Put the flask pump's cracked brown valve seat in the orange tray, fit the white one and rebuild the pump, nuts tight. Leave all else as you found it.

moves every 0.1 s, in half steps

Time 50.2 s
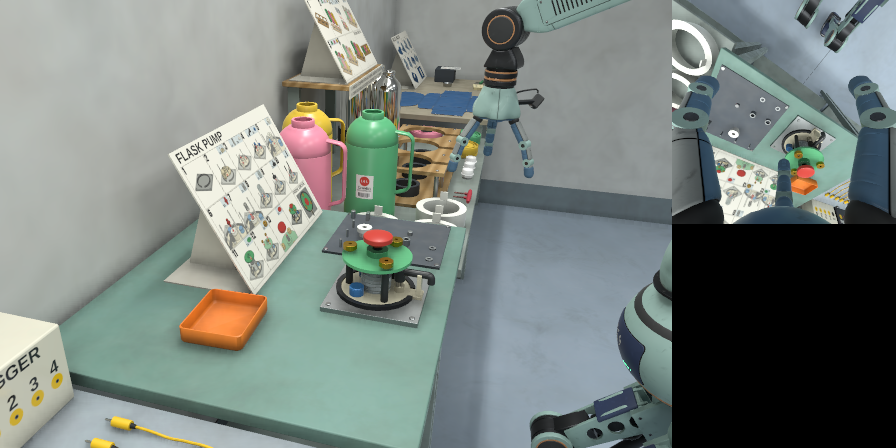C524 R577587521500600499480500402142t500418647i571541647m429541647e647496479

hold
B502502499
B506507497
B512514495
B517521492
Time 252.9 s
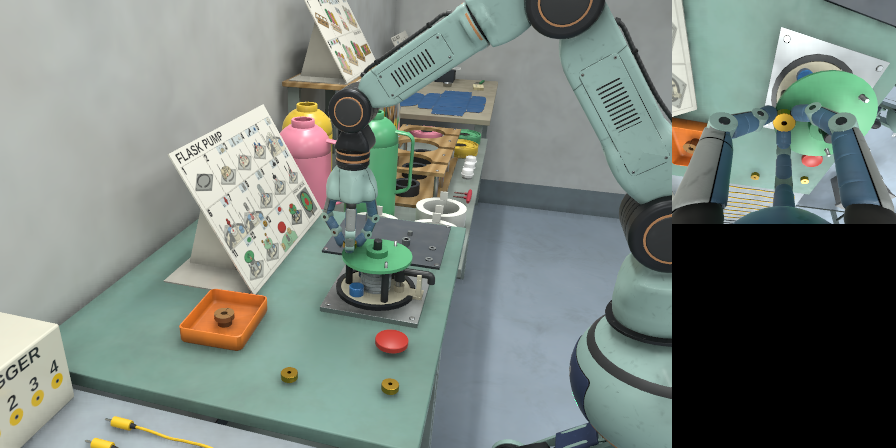C524 R508616489500600500585500448020t500482646i516509646m484509645e579509466

hold
R500500500498550500500
R500500500498600500500
R500502500500616500500
R500502500500616502500
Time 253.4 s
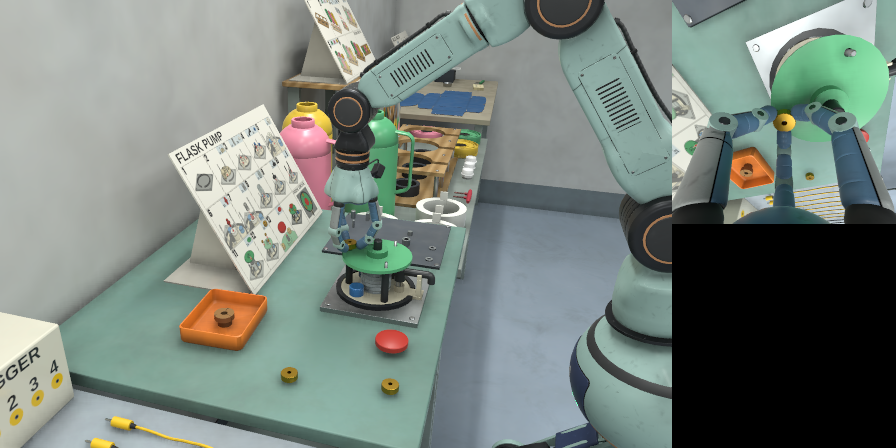C524 R508616489500600500532500405020t500482646i517508646m484509645e579509466

R500500500500616502500
R500500500498618500500i487495494m509492495
R500502500498618500500
R500500500500618500500
R500500500500618500500
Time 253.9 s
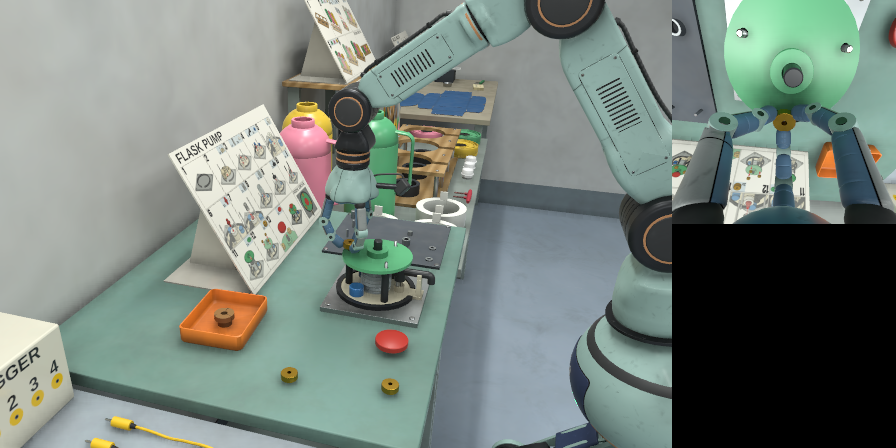C524 R508616489500600500429500429020t500482646i516509646m484509646e579509466

R498502500498618502500
R498500500498618502500
R500500500500618500500
R500502500500616500500
R500500500500618502500
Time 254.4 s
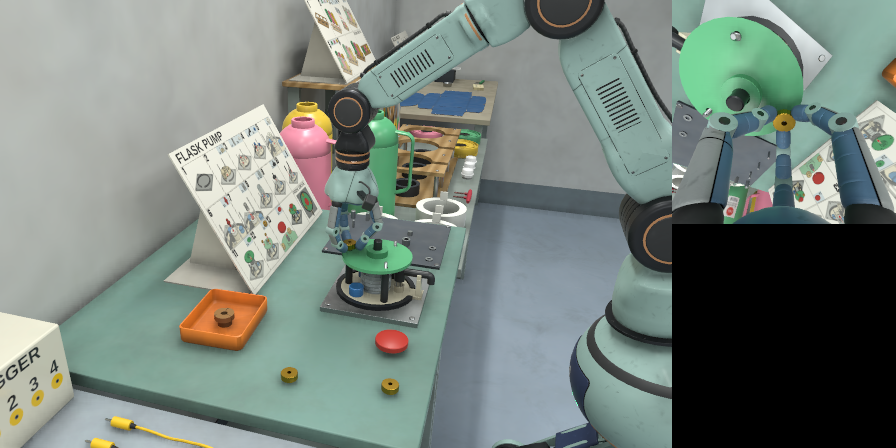C524 R508616488500600500402500521020t500482646i516509646m484508646e579509466

R500500500500618502500
R500502500498618500500
R500500500498618500500
R500500500500616502500
R500500500500618502500
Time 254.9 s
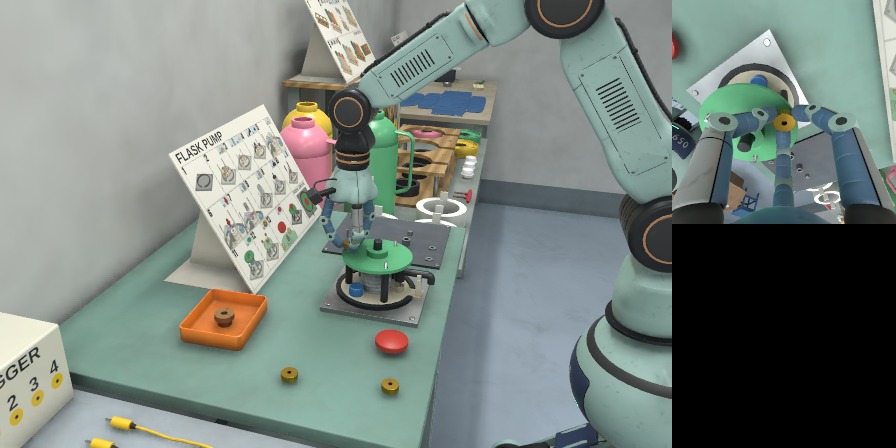C524 R508616488500600500487500599020t500482646i516509646m484508646e579509466

R500500500500618500500
R500502500498618500500
R500500500500616502500
R500500500500618502500
R500502500500618500500t500507497i491495496m508495497
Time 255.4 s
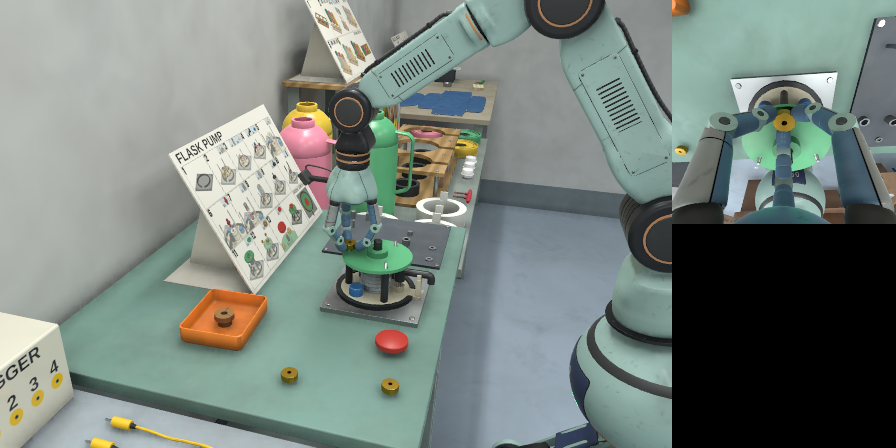C524 R508616488500600500577500564020t500482646i516509646m484509646e579509466

R500500500498618500500t500502499i497498499m503498499
R500500500498602500500t500499500i501501500m499500500
R500496500500520500500t500497500i502502500m497501500
R500490500502430500500
R500488500502392500500
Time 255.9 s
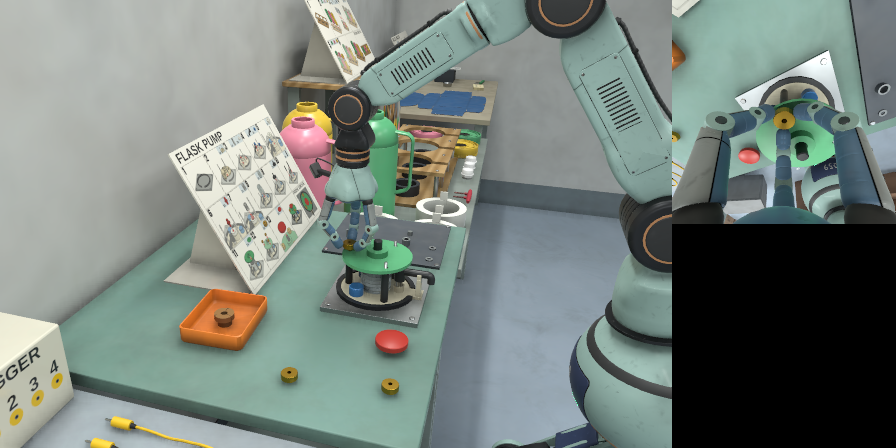C524 R508615488500600500592500540026t500479646i518510646m481510646e579509466

R502492500500382500500
R500496500500380498500t500499500
R500498500500380498500t500498500i501501500m500501500
R500500498500382500500
R500500500500382500500t500499501m499501501
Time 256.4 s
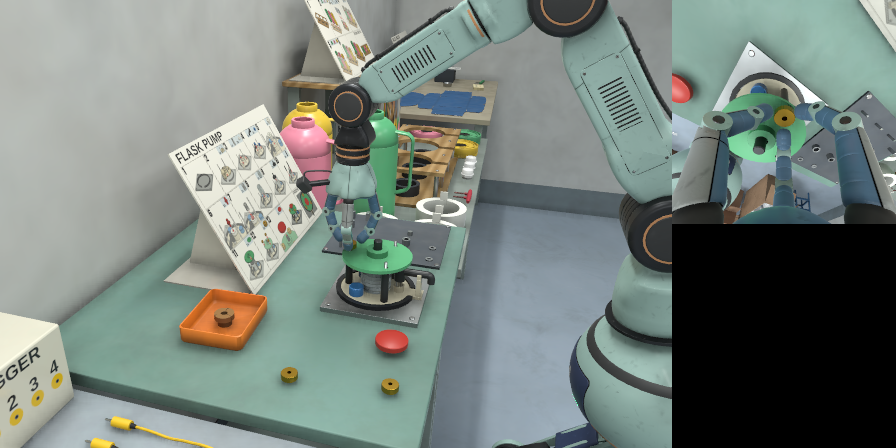C524 R508614488500600500504500600028t500477646i519511646m481511646e580509466

R500500500500382500500
R500500500500382500500
R500500500502382500500
R500500500502382500500
R500500500500380498500
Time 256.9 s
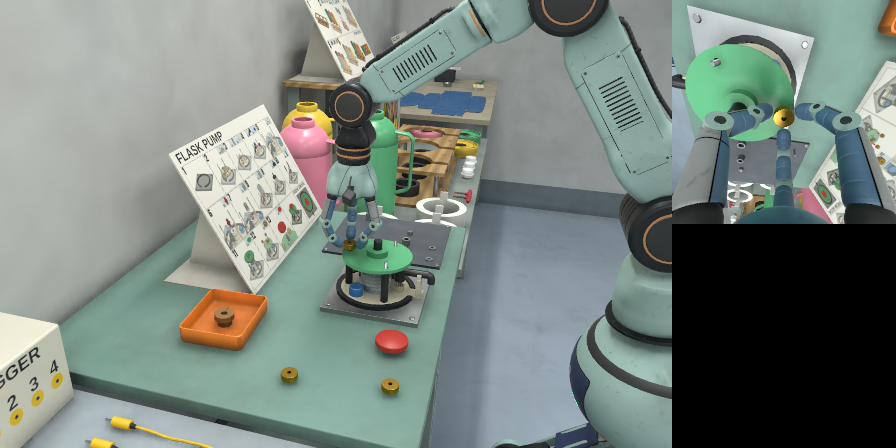C524 R508614488500600500412500548030t500477647i520511646m480511647e580509466

R500500500500384498500
R500500500500382500500
R500500500502382500500
R500500500502382500500
R500500500500382498500
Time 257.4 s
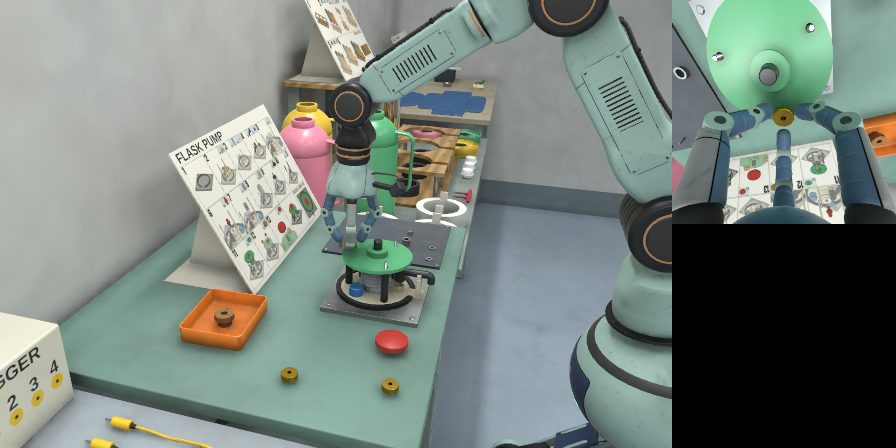C524 R508614488500600500418500442030t500477647i520511646m480511647e580509466

R500500500500382498500
R500500500502382500500
R500502500502384500500
R500504500500382500500
R500506500500382500500
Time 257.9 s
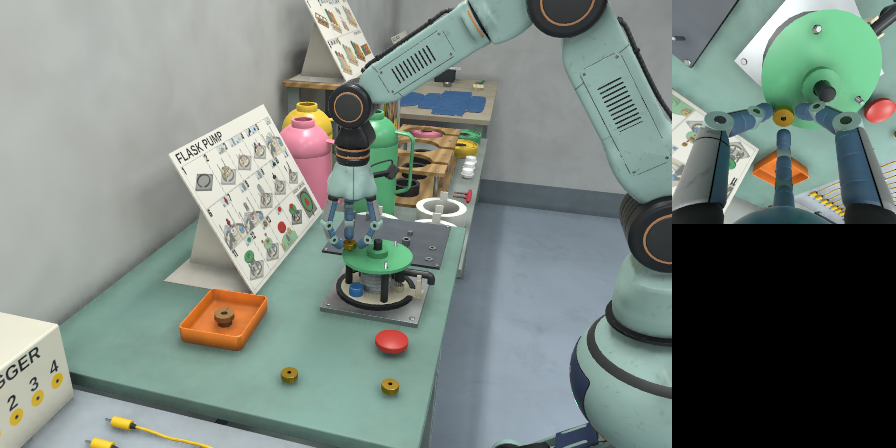C524 R508615488500600500516500401030t500477647i520511646m480511647e580509466

R500506500502382500500t500506500i497498501m505497500
R500506500502384500500
R500504500500398500500t500506499i496498500m505497499
R500502500500482500500t500500499i495497499m501500499
R502502500500570500500t500504498i495497498m506498498
